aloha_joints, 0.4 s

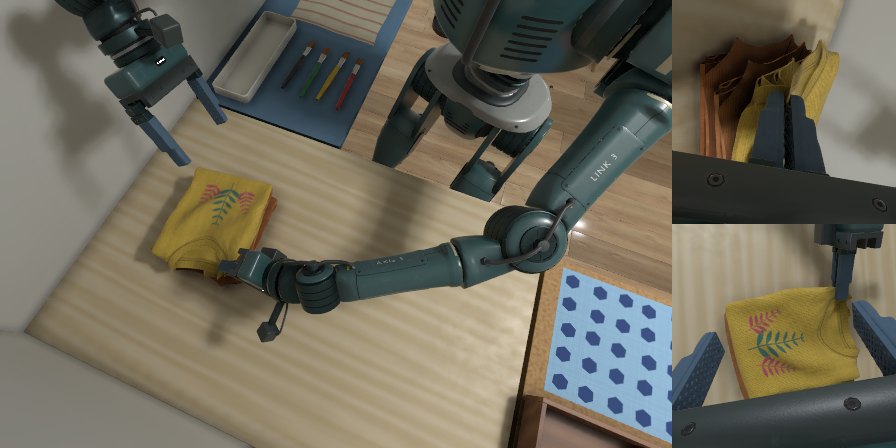R joints 82 49 -67 80 -69 87 -89, 533 -215 259, 2 56 -83, 85 42 31, 100. L joints 62 4 -71 46 -75 34 -145, 641 -102 77, 35 -79 -51, 20 -47 86, 4. Torso joints 399. Base. Camera 631 146 684, -29 -25 -93, -68 74 1
[1.091, 0.078, -1.248, 0.796, -1.315, 0.591, -2.527, 0.03, 1.431, 0.864, -1.168, 1.399, -1.209, 1.519, -1.555, 0.91, 0.399, 0.000, 0.000, 0.000]

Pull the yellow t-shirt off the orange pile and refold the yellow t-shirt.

[1.169, 0.124, -1.343, 0.905, -1.394, 0.607, -2.312, 0.00, 1.431, 0.864, -1.168, 1.398, -1.209, 1.519, -1.556, 0.91, 0.399, 0.000, 0.000, 0.000]
